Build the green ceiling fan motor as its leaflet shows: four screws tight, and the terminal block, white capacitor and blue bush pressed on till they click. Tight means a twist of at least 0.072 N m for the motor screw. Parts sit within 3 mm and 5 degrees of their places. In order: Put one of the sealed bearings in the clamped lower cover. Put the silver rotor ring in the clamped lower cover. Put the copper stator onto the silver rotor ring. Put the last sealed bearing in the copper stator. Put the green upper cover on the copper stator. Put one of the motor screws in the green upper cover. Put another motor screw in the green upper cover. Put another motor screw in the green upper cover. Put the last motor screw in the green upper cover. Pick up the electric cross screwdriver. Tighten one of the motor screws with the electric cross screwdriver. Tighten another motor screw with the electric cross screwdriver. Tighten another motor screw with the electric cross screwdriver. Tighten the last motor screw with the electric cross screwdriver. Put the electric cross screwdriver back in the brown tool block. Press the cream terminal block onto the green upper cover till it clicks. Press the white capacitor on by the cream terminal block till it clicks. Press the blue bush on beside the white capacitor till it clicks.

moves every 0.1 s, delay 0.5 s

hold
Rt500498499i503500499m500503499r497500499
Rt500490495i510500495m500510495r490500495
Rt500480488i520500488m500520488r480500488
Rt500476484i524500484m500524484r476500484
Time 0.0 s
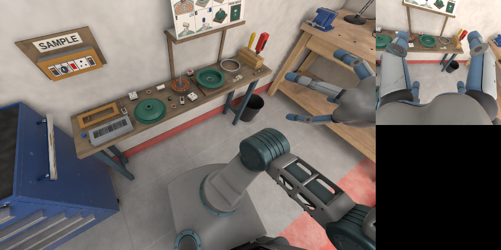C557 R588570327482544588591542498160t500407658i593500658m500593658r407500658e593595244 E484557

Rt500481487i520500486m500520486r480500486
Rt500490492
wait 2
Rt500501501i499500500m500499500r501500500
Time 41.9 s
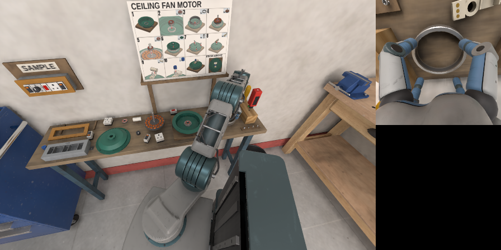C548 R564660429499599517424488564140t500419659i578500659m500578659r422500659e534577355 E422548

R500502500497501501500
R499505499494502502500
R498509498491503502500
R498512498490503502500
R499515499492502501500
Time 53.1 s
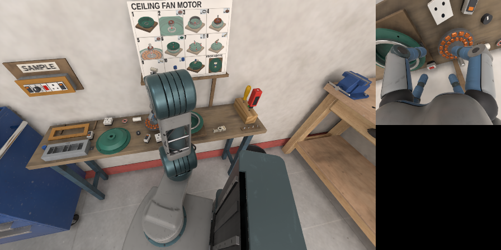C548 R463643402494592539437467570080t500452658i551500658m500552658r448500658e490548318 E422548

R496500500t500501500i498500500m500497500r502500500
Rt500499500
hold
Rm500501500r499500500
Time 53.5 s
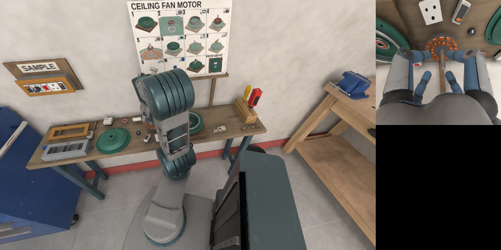C548 R452641400491591540422469554057t500463658i538500658m500539658r461500658e489548318 E422548

hold
hold
hold
hold
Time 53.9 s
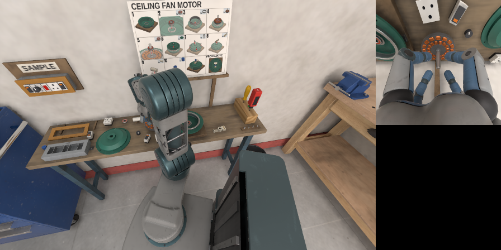C548 R450641400491591541419470550052t500465657i535500657m500535657r464500658e488548319 E422548

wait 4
R498503507498500500500
R497508514497500500500
R496512520496500499500
R496512521496500499500
R497512517
R498513511499500500500
R499511505
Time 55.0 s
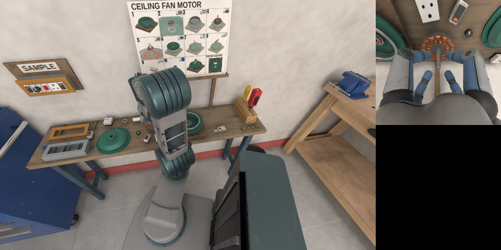C548 R449642402491592539419471551053t500464657i536500658m500536657r464500657e487548320 E422548

R499508501
hold
hold
hold
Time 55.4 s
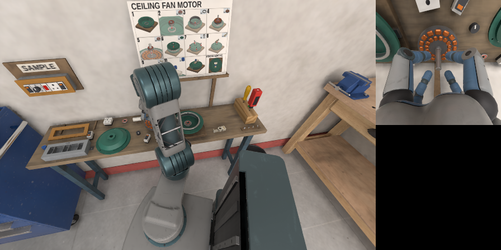C548 R448647409492593535419474552053t500464657i536500658m500536657r464500657e481550330 E422548

hold
Rt500505500i495500500m500496500r505500500
hold
Rt500505500i495500500m500496500r505500500
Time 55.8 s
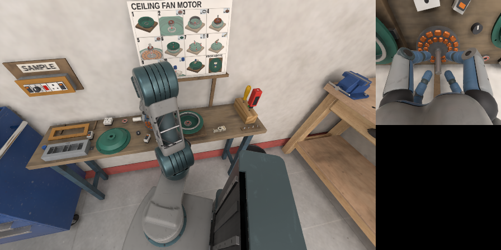C548 R448650410492593535419474552053t500464657i536500658m500536657r464500657e480550333 E422548

Rt500505500i495500500m500496500r505500500
Rt500505500i495500500m500496500r505500500
Rt500505500i495500500m500496500r505500500
Rt500505500i495500500m500496500r505500500
Rt500505500i495500500m500496500r505500500
Rt500505500i495500500m500496500r505500500
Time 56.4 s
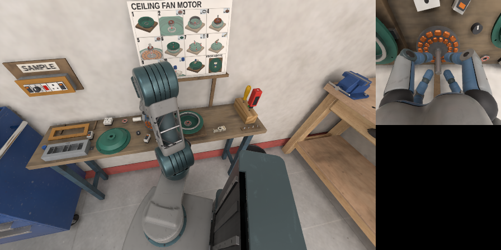C548 R448650410492593535419474552044t500469657i531500658m500532657r469500657e480550333 E422548

Rt500505500i495500500m500496500r505500500
Rt500505500i495500500m500496500r505500500
Rt500505500i495500500m500496500r505500500
Rt500505500i495500500m500496500r505500500
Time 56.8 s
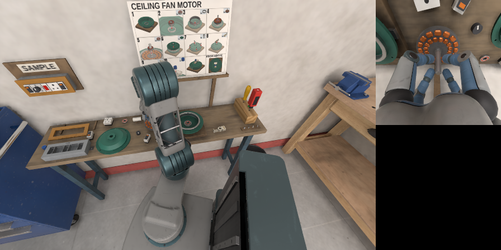C548 R448650410492593535419474552033t500475657i525500658m500528657r474500657e480550333 E422548

Rt500505500i495500500m500496500r505500500
Rt500500499i494500500m500496500r505500500
Rt500499500i499500500m500496501r503500500
Ri500500499m500496500r500500499
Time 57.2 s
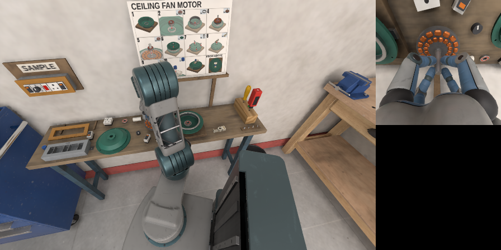C548 R448650410492593535419474552022t500481657i520500658m500523657r480500658e480550333 E422548

Rm500495500
Rm500494500
Rt500506497i490500496m500492496r510500496
Rt500517490i474500485m500477485r526500485
Rt500526483i462500473m500464472r538500473
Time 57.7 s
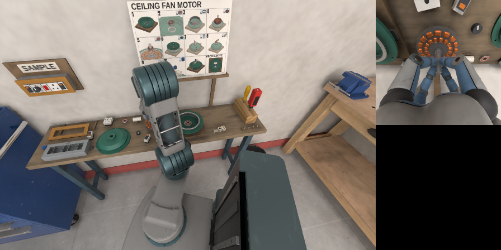C548 R448650410492593535419474552015t500483658i516500659m500517658r484500659e480550333 E422548

Rt500528481i460500468m500461468r540500468
Rt500527482m500462469
Rt500526483
R500499501500500500500i461500469
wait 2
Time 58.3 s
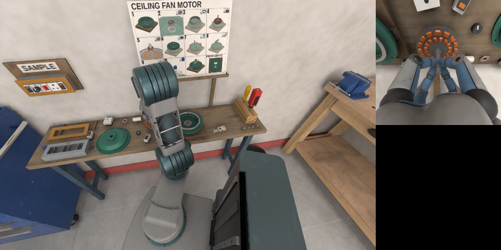C548 R448650409492594535419474552009t500485656i514500657m500513657r486500657e480550333 E422548

hold
hold
hold
R501499500
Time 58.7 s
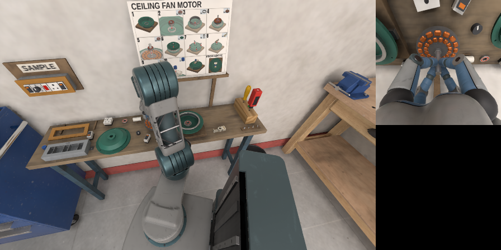C548 R448650410492594534419474552008t500486656i514500657m500513657r486500657e480550333 E422548

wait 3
R500488500
R502476499
R508465497
R518460491
R530468485501500499500
R538479482
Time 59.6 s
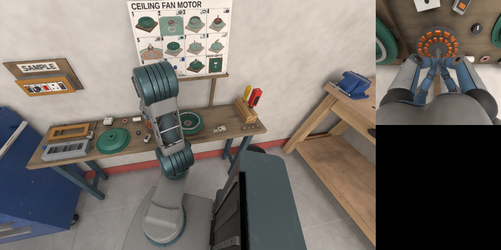C548 R448650409492594534419475552008t500485656i514500657m500513657r486500657e480550333 E422548

R542487481
R544487483500500499500e525500475
R545488489e522500481
R546489496499500499500e517500488
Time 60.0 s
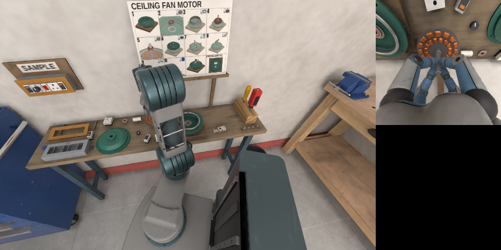C548 R453638407492594534419474552008t500485656i514500657m500513657r487500657e485549326 E422548

R545490505
R544491512498500500500
R543493517497500501500
R540498518497500501500
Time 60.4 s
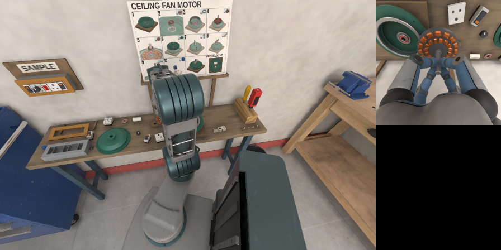C548 R471633400494594535418475552008t500485656i514500657m500513657r487500657e495548314 E422548

R529507513498500500500
R517514507499500500500
R505513502499500500500
R501508500
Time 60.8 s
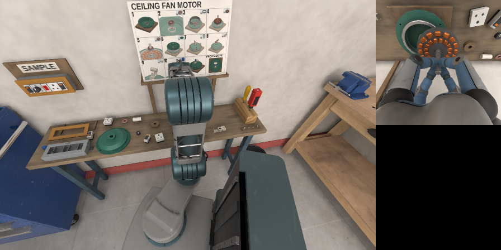C548 R489631403494594532418477553008t500485656i514500657m500513657r487500657e500548313 E422548

R500503499
hold
Ri461499468r539499469
Ri461499468r539499469
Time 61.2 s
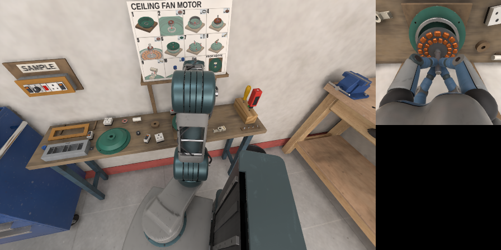C548 R500636408493596529418478553008t500485656i514500657m500513657r487500657e503549321 E422548

Ri461499469r539499469
Rt500525484i461499469r539499469
Ri461499468m500463469r539499469
Ri461499468r539499469
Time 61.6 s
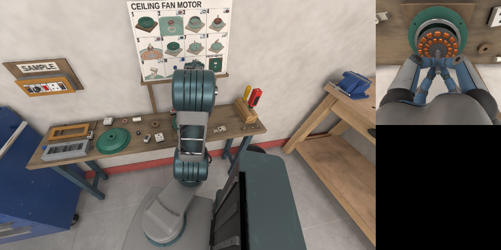C548 R500638408493596528418478554008t500485656i514500657m500513657r487500657e503549323 E422548

Ri461499468r539499469
Ri461499468r539499469
Ri461499468r539499469
R500496498i461498468r539498469
Ri461498468r539498469
Ri461498468r539498469
Ri460498468r539498469
Ri460498468r539498469
Ri460498468r539498469
R500497499499500500500i460498468r539498469
R501499499498500501500i460498468r539498469
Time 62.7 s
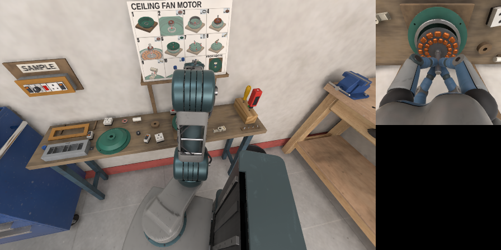C548 R500638408493596528418478554008t500485656i514500657m500513656r487500657e503549322 E422548

R502501499497500501500i460498468r539498469
R502501499i460498468r539498469
R500502499i460498468r539498469
R499502499i460498468r539498469
R500502499i460498468r539498469
R501502499i460498468r539498469
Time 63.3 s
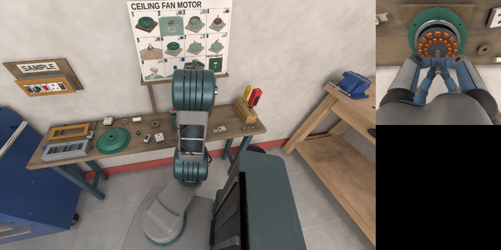C548 R500639408493596527418479554008t500485656i514500657m500513656r487500657e504549323 E422548

R500502498i460498468r539498469
R500501499i460498468r539498469
R500501499i460498468r539498469
R500502499i460498468r539498469
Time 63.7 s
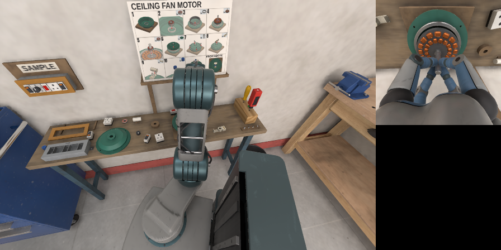C548 R500641408492596525419479554008t500485656i514500657m500513656r487500657e504550325 E422548

R500502499i460498468r539498469
R500502499i460498468r539498469
R500502499i460498468r539498469
R500501499i460498468r539498469
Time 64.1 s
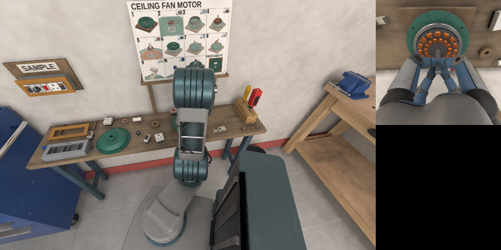C548 R500643408492596525419479554008t500485656i514500657m500513656r487500657e504550326 E422548

R500501498i460498468r539498469
Ri460498468r539497469
Ri460497468r539497469
Ri460497468r539497469
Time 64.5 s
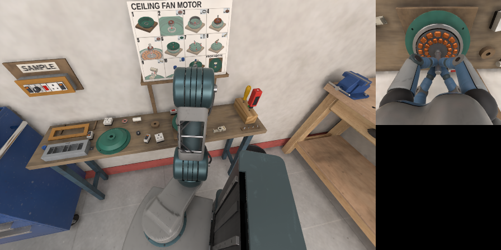C548 R501646408492596525419479554008t500485656i514500657m500513656r487500657e504550327 E422548

Ri460497467r539497468
R500497500500500500500i460497467r539497468
Ri460497467r539497468
R500497500i460497467r539497468
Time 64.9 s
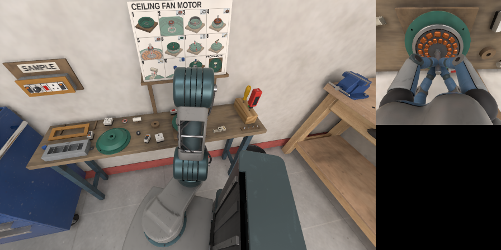C548 R501646408493596526418479554008t500485656i514500657m500513656r487500657e504550328 E422548

Ri460497467r539497468
Ri460497467r539497468
R500496499i460497467r539497468
Ri460497467r539497468
Ri460497467r539497469
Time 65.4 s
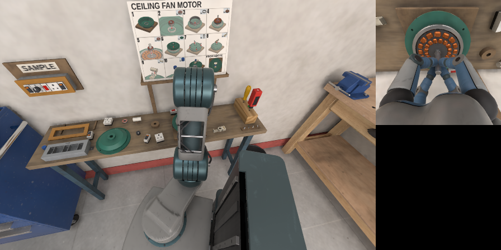C548 R501646408493596525418479554008t500485656i514500657m500513656r487500656e504550327 E422548

Ri460497467r539497468
R500500500t500519488i468498477m500471478r531498478
Rt500507497i488499494m500489494r511499494
Rt500499500i501500500m500501500r499500500
Rt500497500i503500500m500503500r497500500
Rt500495500i505500500m500504500r495500500
Rt500482500i518500499m500519500r482500500
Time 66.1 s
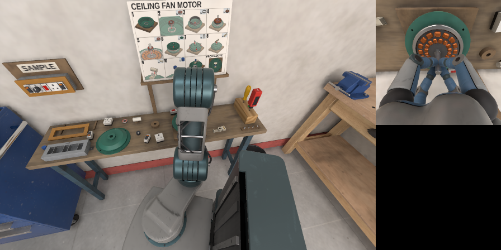C548 R501646408493596526418479554008t500485656i514500657m500513656r487500657e504550327 E422548

Rt500484500i518500499m500520499
Rt500489500i513500500m500514500r487500500
Ri505500500m500505500r495500500
Rt500500501
hold
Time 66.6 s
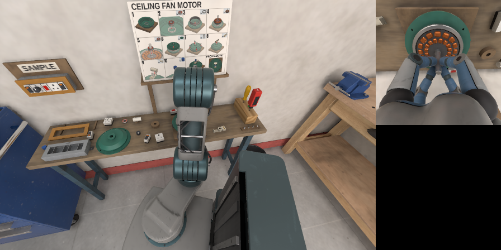C548 R501646408493596526418479554015t500482657i517500657m500516657r483500657e504550327 E422548

hold
hold
hold
R499490500502500500500t500503499i497500499m500497499r503500499
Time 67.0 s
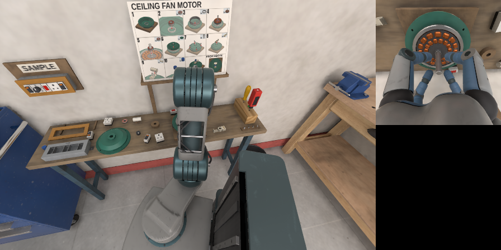C548 R501646408493596526419479554048t500467657i533500657m500533657r467500657e504550327 E422548

R496481498505500500500t500509497i488500496m500487496r513500496
R483480493506500500500t500504499i495500499m500495499r505500499
R468487488505500499500t500509497i487500495m500487495r513500495
R455496486503499499500t500496502i505500503m500505503r494500503
R449503483502499500500i506500503m500506503r493500503
R446507483501499500500
R445508484500499500500m500504501r496500501
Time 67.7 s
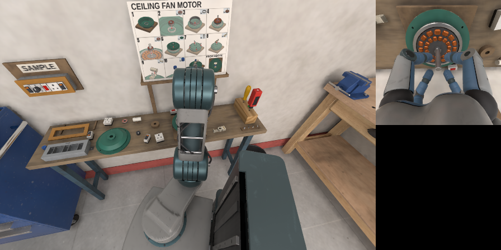C548 R500642408493595529418477553041t500470657i530500656m500530656r471500656e503549324 E422548

R445509487500498500500
R445509491500498500500
R444510497500498500500
R444511501e473501523
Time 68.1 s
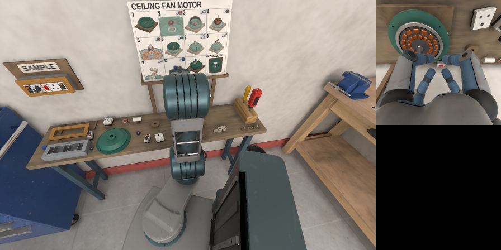C548 R483640402493594534418475551036t500471657i527500656m500527656r473500656e498548316 E422548

R445511507500499500500
R446511512500498500500
R446512517499498500500
R448513520
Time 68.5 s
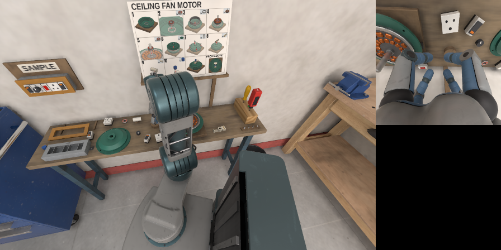C548 R460643397492593535417475549042t500469658i531500658m500531657r469500657e491548316 E422548

R450512523499499500500
R450512523
R450512523500498500500
R453512522500498501500
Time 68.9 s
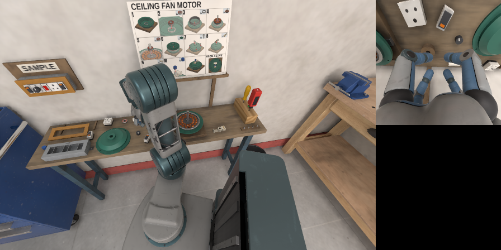C548 R437648400492594534416475548042t500469658i531500658m500531657r469500657e477549327 E422548

R461510519
R471507515500499501500
R481504510
R488502506
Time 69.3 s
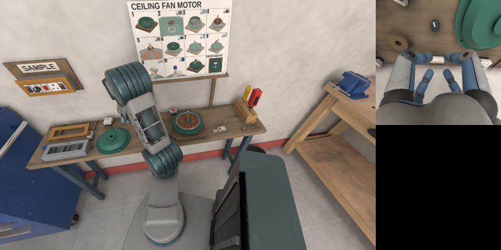C548 R416653408492595532415477547042t500469658i531500658m500531657r469500657e459554339 E422548

R494501503
hold
hold
hold
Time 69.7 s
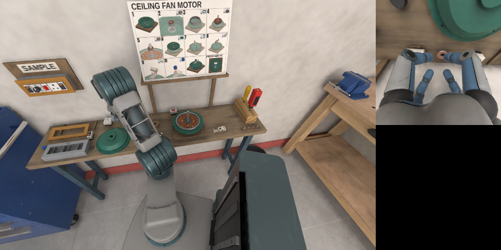C548 R399658416491595530414477546042t500469658i531500658m500531657r469500657e445562347 E422548

hold
hold
hold
R500504500496501498500
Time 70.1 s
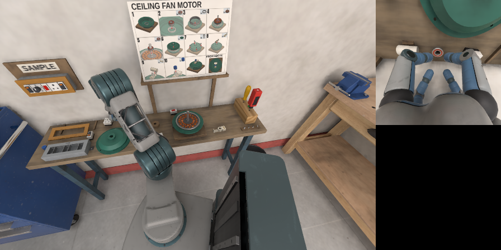C548 R396659418491595531414477546042t500469658i531500658m500531657r469500657e443563349 E422548

R500509500492503497500
R500515501488505497500
R501518501485506496500
R500518501485505496500
R500517501487503497500
R500514500491501498500
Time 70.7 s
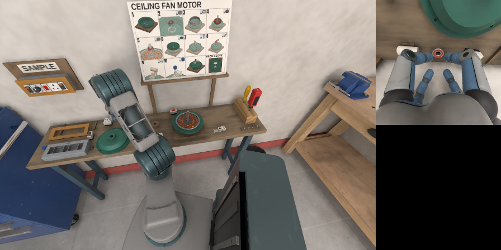C548 R396659418492596528414480547042t500469658i531500658m500531657r469500657e442564349 E422548

R501512501494500499500
R500509500
R500506500
R500503500
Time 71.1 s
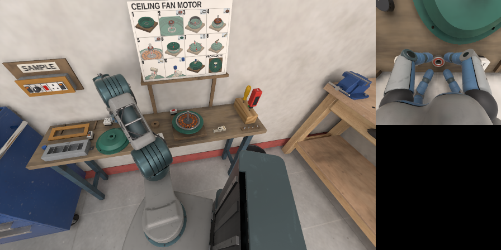C548 R396667417499600508417495556042t500469658i531500658m500531657r469500657e437573357 E422548

hold
hold
Rt500505500i495500500m500495500r505500500
hold
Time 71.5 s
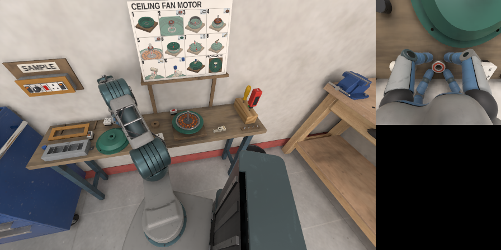C548 R396671417501600501417500556043t500469658i531500658m500531657r469500657e435579362 E422548

Rt500506500i495500500m500495500r505500500
Rt500506500i495500500m500501500r499500500
Rt500506500i495500500
Rt500501500i495500500
Rt500502499i497500499m500495499r504500499
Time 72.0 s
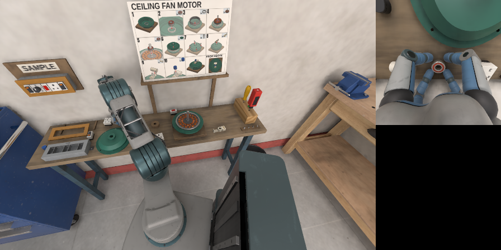C548 R396671417500600501417500556039t500471658i529500658m500529658r471500658e435579362 E422548

Rt500504498i494500497m500488496r510500497
Rt500506497i492500496r512500496
hold
hold
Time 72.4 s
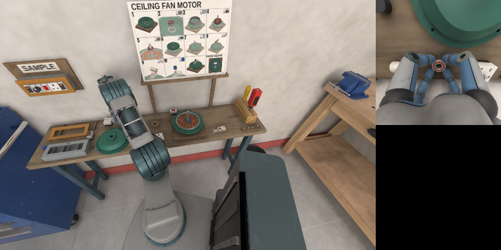C548 R396671417500600500417500556033t500477658i524500658m500529658r472500658e435579362 E422548

R501497499
R501491498
R500481498502500500500
R503474497504500501500
R518471493507500502500e523470482
R535472488508500502500e537463475
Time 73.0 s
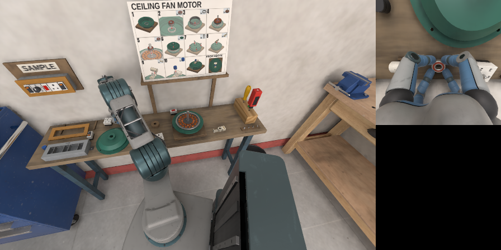C548 R396671417500600501417500556030t500478657i522500657m500527657r473500657e435579362 E422548

R548476484508500502500
R551481482508500501500
R553484482508500501500
R554484482508500501500
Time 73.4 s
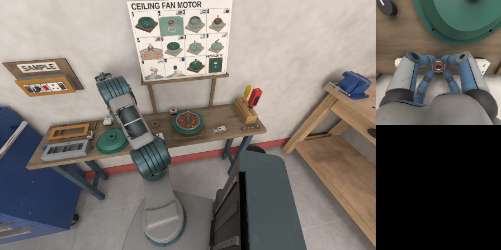C548 R397665417500600504417498556030t500478657i522500657m500527657r473500657e437575359 E422548

R554484483507500501500
R554485485506500501500
R555485488504500501500
R556486490503500500500
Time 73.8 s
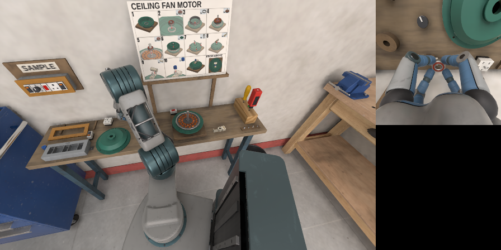C548 R414655411497599516418488555030t500478657i522500657m500527657r473500657e453559347 E422548

R556487494e536496477
R556487497499500499500e532498483
R557487501497501499500e526499489
R556488504495501499500
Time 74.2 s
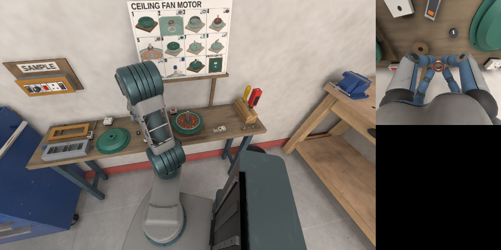C548 R436648405494596527418480553030t500478657i522500657m500527657r473500657e472550333 E422548

R556489506494500499500
R557490508493500498500
R556490508493500498500m501490496
R552491509493500498500
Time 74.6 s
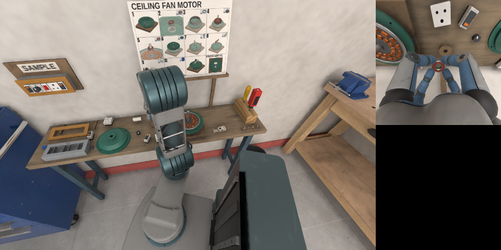C548 R460643402494595530418478553030t500478657i522500657m500527657r473500657e487548322 E422548

R539495508493500498500
R523499507492501498500
R509502505494501498500i494500497m501489496
R502503503496500499500t500504499m501489496
